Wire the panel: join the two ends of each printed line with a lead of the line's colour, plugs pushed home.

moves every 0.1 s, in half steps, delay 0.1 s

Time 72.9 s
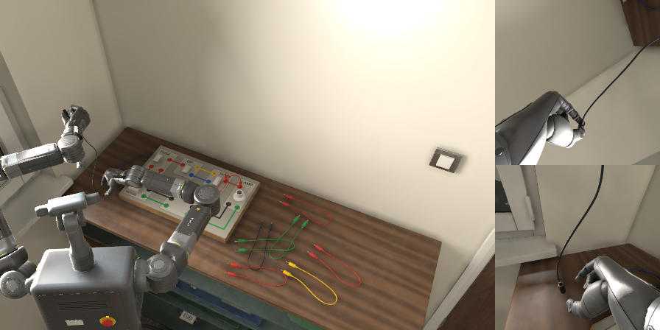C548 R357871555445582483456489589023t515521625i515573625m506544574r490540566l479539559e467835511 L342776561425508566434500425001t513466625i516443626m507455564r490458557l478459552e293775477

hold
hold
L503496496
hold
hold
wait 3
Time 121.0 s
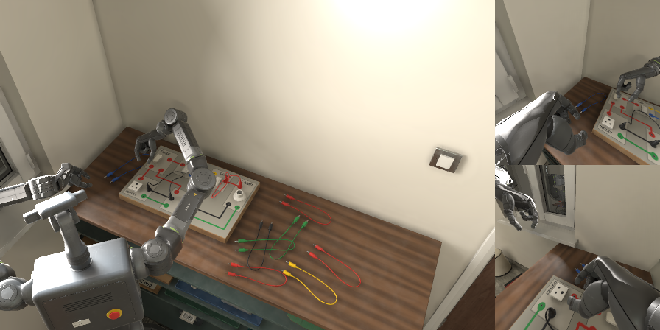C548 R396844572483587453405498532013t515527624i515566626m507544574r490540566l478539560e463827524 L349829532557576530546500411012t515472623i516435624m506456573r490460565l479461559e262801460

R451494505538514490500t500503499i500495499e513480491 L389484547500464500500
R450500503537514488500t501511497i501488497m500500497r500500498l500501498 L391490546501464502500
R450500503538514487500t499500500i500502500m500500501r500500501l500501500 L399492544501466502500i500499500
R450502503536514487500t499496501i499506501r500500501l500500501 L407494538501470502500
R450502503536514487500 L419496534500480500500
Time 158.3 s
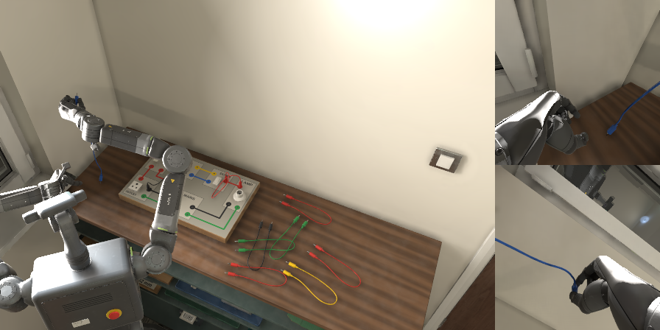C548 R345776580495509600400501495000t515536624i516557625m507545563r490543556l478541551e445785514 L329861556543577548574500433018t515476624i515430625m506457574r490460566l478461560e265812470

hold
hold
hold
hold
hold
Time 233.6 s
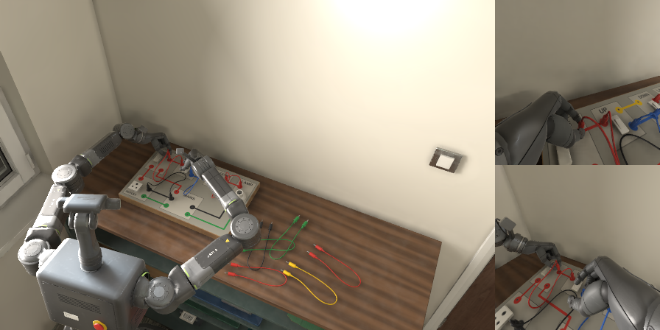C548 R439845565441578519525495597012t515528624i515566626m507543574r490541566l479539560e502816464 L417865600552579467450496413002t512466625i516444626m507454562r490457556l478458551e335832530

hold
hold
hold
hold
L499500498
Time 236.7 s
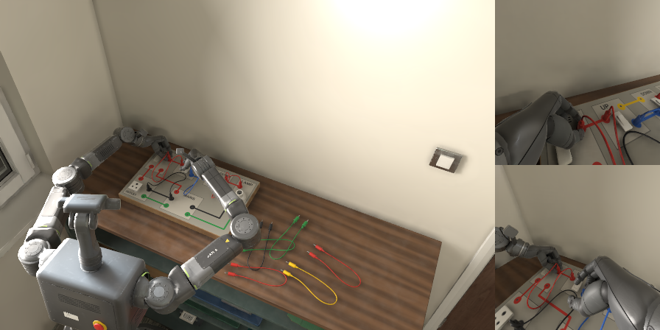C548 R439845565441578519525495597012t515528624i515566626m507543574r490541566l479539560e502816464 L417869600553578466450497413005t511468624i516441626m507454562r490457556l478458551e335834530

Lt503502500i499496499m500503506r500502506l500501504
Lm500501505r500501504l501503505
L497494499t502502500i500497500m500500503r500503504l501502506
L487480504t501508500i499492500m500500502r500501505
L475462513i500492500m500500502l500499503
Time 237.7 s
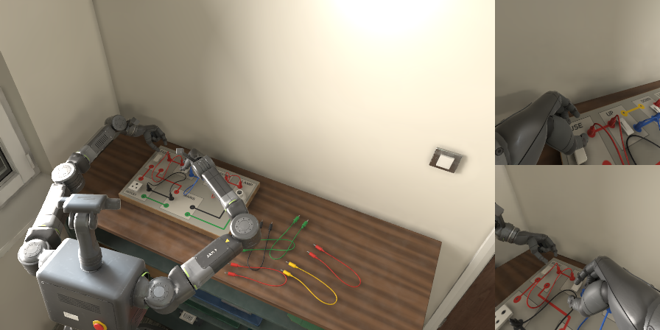C548 R440844565442580516520495598012t515528624i515566626m507543574r490541566l479539560e501816465 L409853604554578467452497412019t515477624i515430625m506456573r490460566l479461560e330825530

R489482492501466484500 L455442433501492497500m500500501e381468481
R489486487501468484500 L447456417501492497500e374474472
R491490487502466481500 L442462406499492498500e377474461
R491490487502464481500 L439474401500492500500
R491490487504464480500 L444478405500494500500
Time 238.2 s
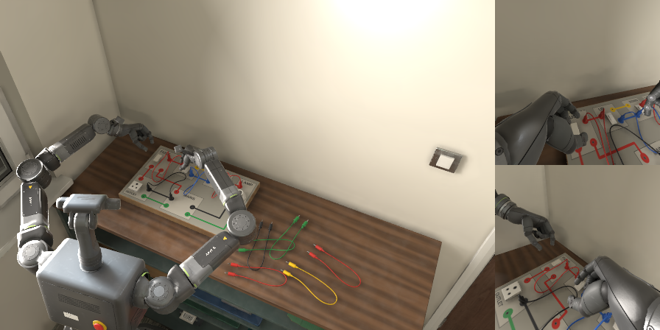C548 R438842563452588501492494599012t515528624i515566626m507543574r490541566l479539560e498816469 L397842587557577472458498409018t515476624i515430625m506457574r490460566l479461560e300817522

R490490485504464482500 L459488427500496500500
R490492485506464481500 L478494462
R490494485506462481500 L496498487
R490496485509462482500
R491494482509464482500
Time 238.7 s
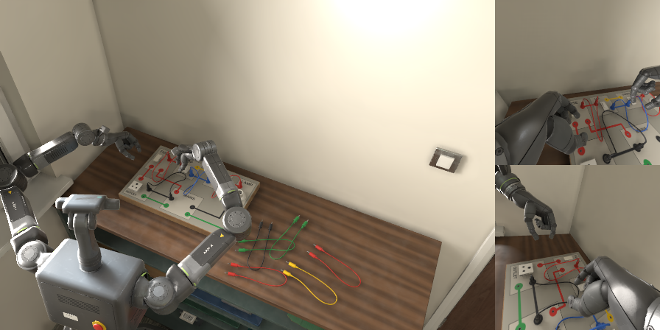C548 R436840559468594493461494592012t515528624i515566626m507543574r490541566l479539560e494816473 L389840576558577474461498408018t515476624i515430625m506457574r490460566l479461560e291817517

R490492480510464484500
R490492480510464484500e489494505
R490496480512462485500
R490496480513464487500
R490496480513464487500
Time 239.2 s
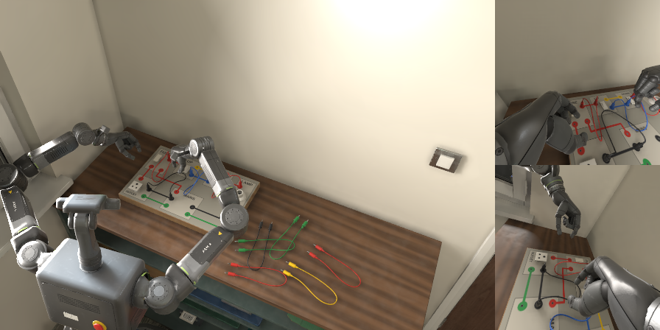C548 R434839556483598494435493576012t515528624i515566626m507543574r490541566l479539560e492816475 L389840576558577474461498408018t515476624i515430625m506457574r490460566l479461560e291817517

R490496480514464488500
R492496479516462487500
R492496479517464489500
R492494479518464491500
R492496479516464492500e500504500
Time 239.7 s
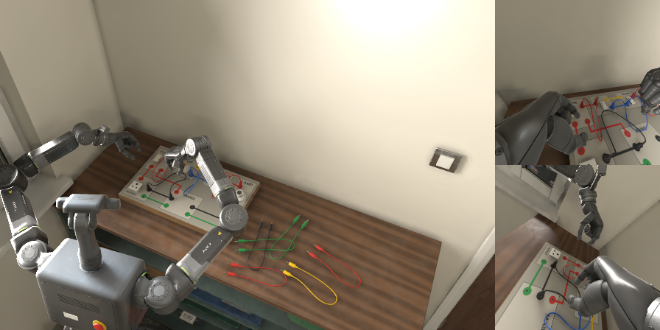C548 R432839552494600503415493552012t515528624i515566626m507543574r490541566l479539560e492817476 L389840576558577474461498408018t515476624i515430625m506457574r490460566l479461560e291817517

R494496479517464494500e501504502
R496498482513472496500e501504502
hold
R500498496502496499500
hold
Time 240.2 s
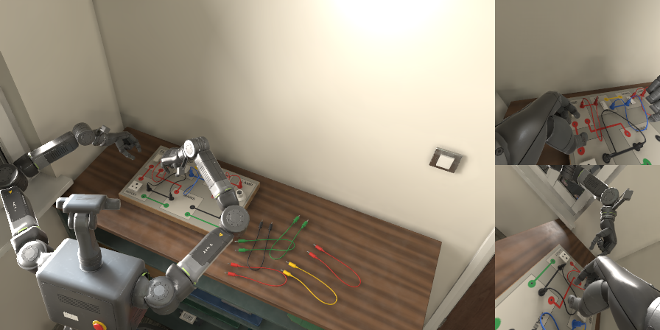C548 R431839549496599512406492532012t515528624i515566626m507543574r490541566l479539560e493818475 L389840576558577474461498408018t515476624i515430625m506457574r490460566l479461560e291817517

hold
hold
hold
L502496499
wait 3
B500499500
B500495499
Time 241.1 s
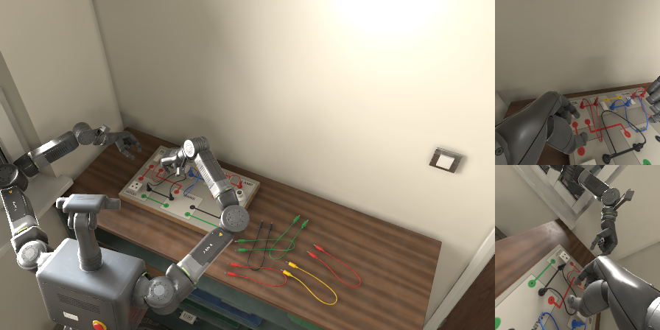C548 R431839549496599512406493532012t515528624i515566626m507543574r490541566l479539560e493818475 L390840576558577474461498408018t515476624i515430625m506457574r490460566l479461560e291817517

B499487497
B498477495
L509496496 B497467493
B497459491
B496451490
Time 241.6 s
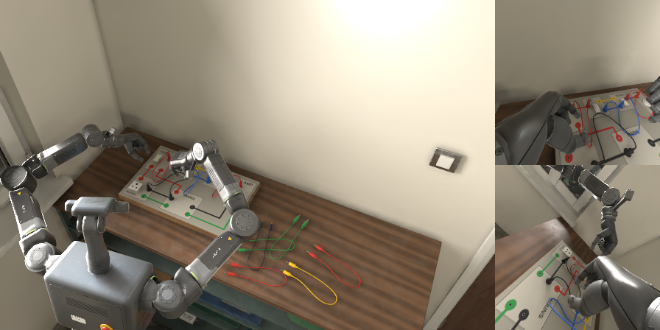C548 R445839543497599512406493534012t515528624i515566626m507543574r490541566l479539560e506818468 L404840571557577473459498409018t515476624i515430625m506457574r490460566l479461560e305817515

B495445489
B494439488
B494434486
B494430485
B493428484
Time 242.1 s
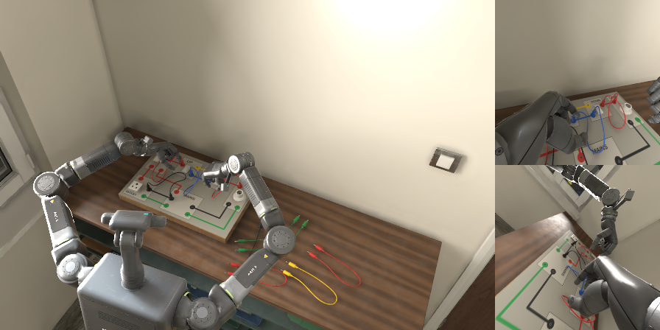C548 R480839528497599512408493538012t515528624i515566626m507543574r490541566l479539560e537818450 L441839557556577470455498411018t515476624i515430625m506457574r490460566l479461560e339817506

B493427484
R498498496 B493426484
B494426485
B493428485
B494432485
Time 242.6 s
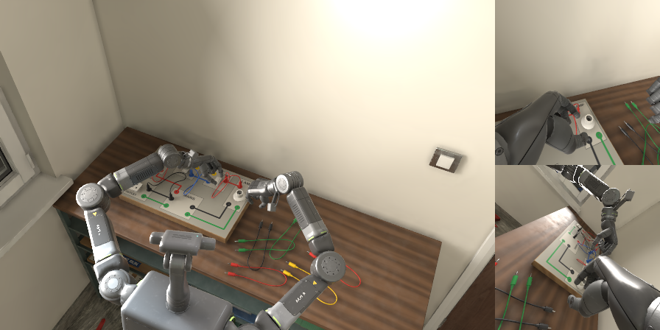C548 R520839508498599513410493543012t515528624i515566626m507543574r490541566l479539560e573818427 L483840539554577467450498413018t515476624i515430625m506457574r490460566l479461560e378817493

B494436486
B495443488
B495449490
B496457491
B497464492
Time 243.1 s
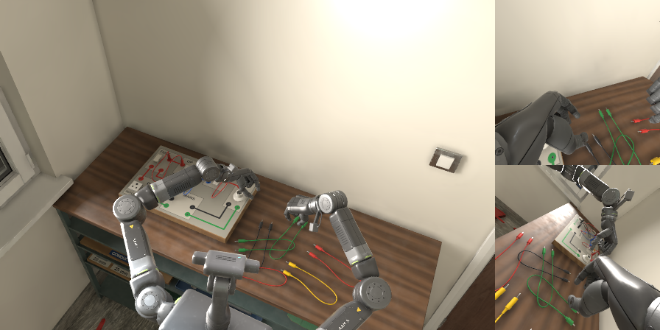C548 R551839490498599513412492547012t515528624i515566626m507543574r490541566l479539560e600818408 L515839524553577465446498416018t515476624i515430625m506457574r490460566l479461560e407817482

B498472494
B499482496
B500492498
hold
hold
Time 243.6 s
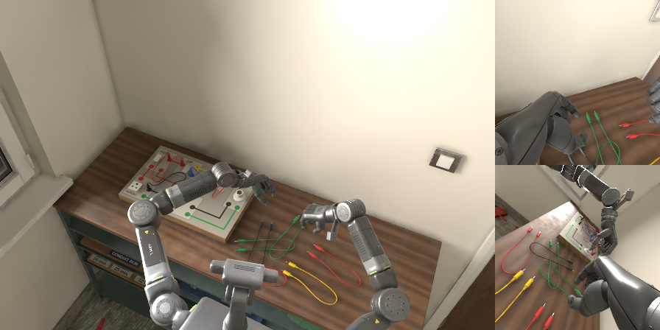C548 R560839485498599513413492548012t515528624i515566626m507543574r490541566l479539560e607818402 L524840519552577464445498416018t515476624i515430625m506457574r490460566l479461560e416817479

hold
hold
hold
hold
hold
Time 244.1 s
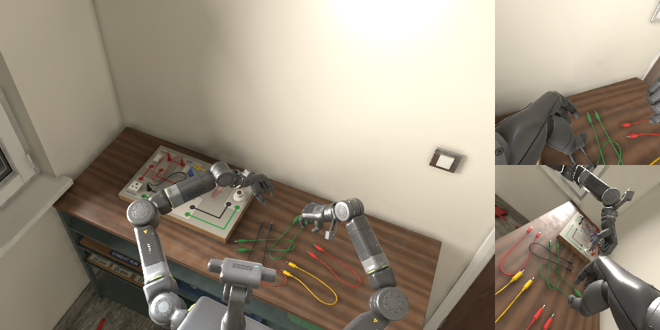C548 R559839486499599513413493548012t515528624i515566626m507543574r490541566l479539560e607818402 L524840519552577464445498416018t515476624i515430625m506457574r490460566l479461560e416817479

hold
R494502487507486496500 L470502468500496500500
R487506479513474496500 L441506436502492499500
R484510472517464494500 L417510410501488497500
R482510473518464496500 L416512408501488497500
R485516474518464496500 L421524414500490500500e408520441
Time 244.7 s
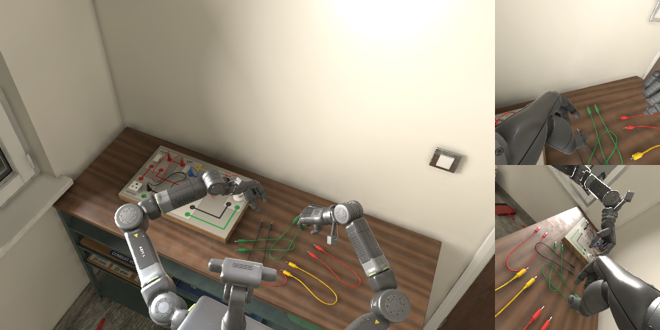C548 R557840483499598521406492532012t515528624i515566626m507543574r490541566l479539560e609821401 L512841508555577468450499413018t515476624i515430625m506457574r490460566l479461560e399819471

R488518477519464497500 L432532427500492500500e422522443
R488518477520464499500 L448540441500494500500
R489520479518464500500 L465544457
R490520480518464500500 L483532475
R492522479519464502500 L495516489
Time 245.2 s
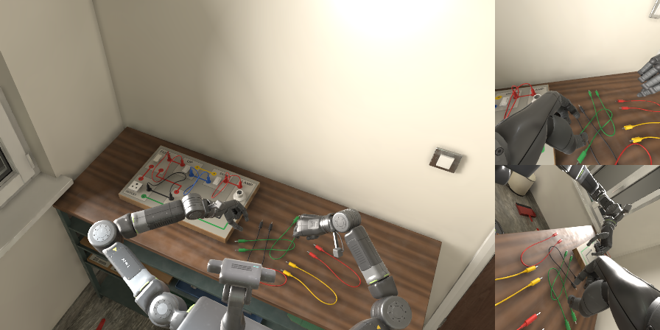C548 R553845478493594534400492502012t515528624i515566626m507543574r490541566l479539560e611828399 L499850494558577471455500411018t515476624i515430625m506457574r490460566l479461560e386825460

R493522481518464504500e507530492 L499500498500500500500
R493524481518464504500 L501498497
R495526485518464504500
R495526485519464506500
R496526487517464507500
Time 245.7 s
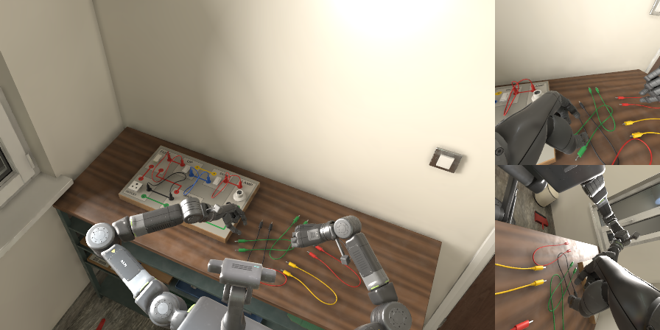C548 R551851475479587544405491471012t515528624i515566626m507543574r490541566l479539560e612836398 L498851494558576471455500411018t515476624i515430625m506457574r490460566l479461560e385825460

R498528487515464508500
R497528490516464510500
R500530491514464511500
R498528492515464512500e488528508
R501528493515466512500
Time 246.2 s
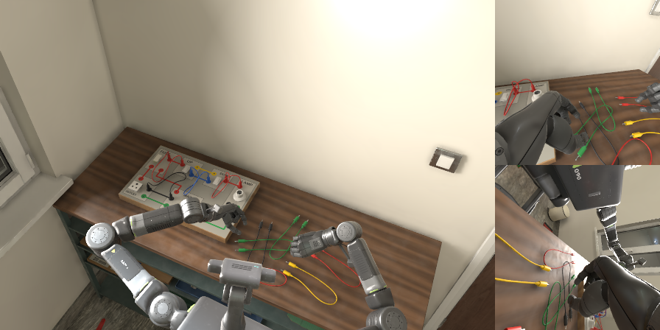C548 R549857473459579546418490444012t515528624i515566626m507543574r490541566l479539560e610845399 L499851494558577471455500411018t515476624i515430625m506457574r490460566l479461560e385825460

R501530493513466513500
R502530495512464514500
R501530497512464514500
R501532497512466514500
R501540497507474510500
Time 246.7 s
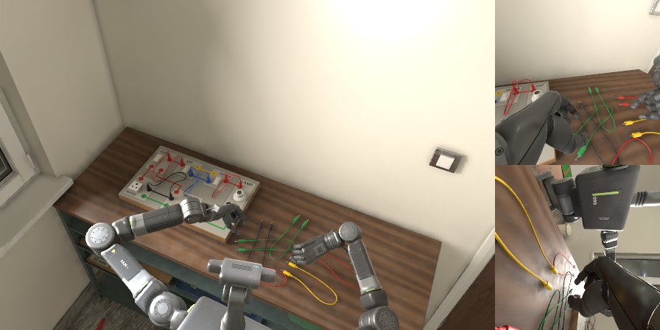C548 R549864472438568539439489422012t515528624i515566626m507543574r490541566l479539560e606851403 L499851494558577471455500411018t515476624i515430625m506457574r490460566l479461560e385825460

R500546496505482506500
R501534497
hold
hold
hold
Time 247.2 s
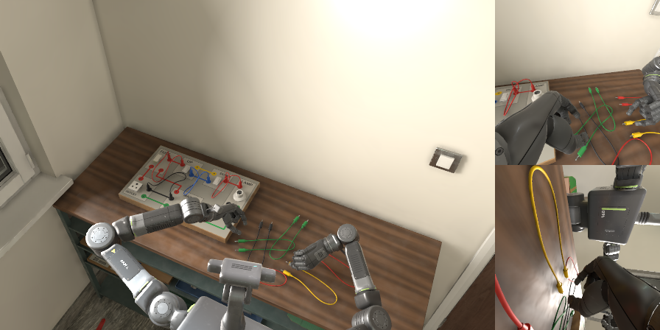C548 R548872472431564535448490415012t515528624i515566626m507543574r490541566l479539560e603855405 L499851494558577471455500411018t515476624i515430625m506457574r490460566l479461560e385825460

R501516497e502502499
R498532496e501510497
R498540496
R499530498500500500500
R501524497
R501516497
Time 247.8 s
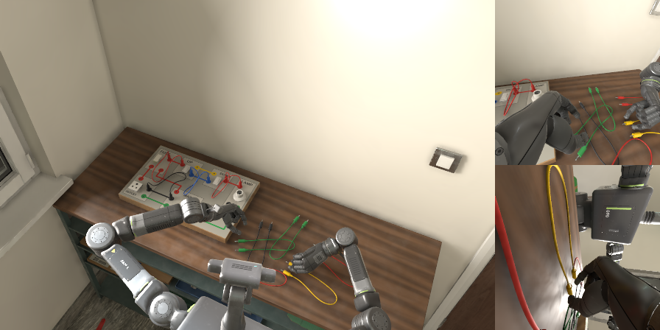C548 R548879472431564535448490415012t515528624i515566626m507543574r490541566l479539560e603858404 L499851494558577471455500411018t515476624i515430625m506457574r490460566l479461560e385825460

R501510497
hold
Rt505499501
hold
Rt507498501
Rt504504501i500494500
hold
